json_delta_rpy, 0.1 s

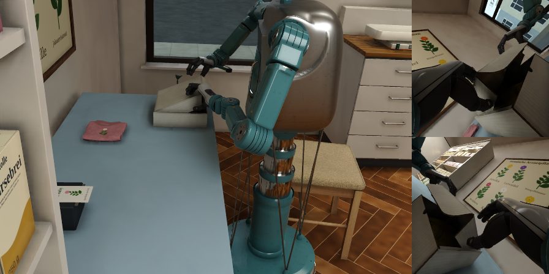R 382 -291 133, 45 62 -65, 34 56 76, 56, tips 16 12 125, 21 82 125, 4 82 125. L 361 -53 114, 61 -50 -61, -38 49 -78, 49, tips 15 -15 124, 21 -79 125, 4 -79 125. Base. Camera 231 1484 710, 4 -90 -44, -100 -7 5

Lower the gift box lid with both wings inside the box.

{"right": {"position": {"x": -5.7, "y": -2.6, "z": 4.2}, "rotation": {"roll": -0.1, "pitch": 2.3, "yaw": -0.7}}, "left": {"grip": 0.48}}
